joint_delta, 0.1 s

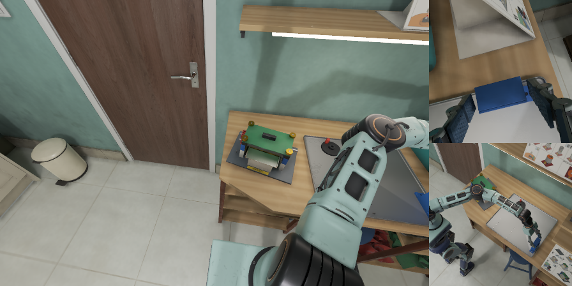R joints 27 85 -80 60 78 56 6, 393 -668 128, -1 -47 -88, -100 1 0, 78. Torso joints 406. Base. Camera -4 146 738, 63 9 -77, 14 -99 0

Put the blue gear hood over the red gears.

R507506500490504496503500
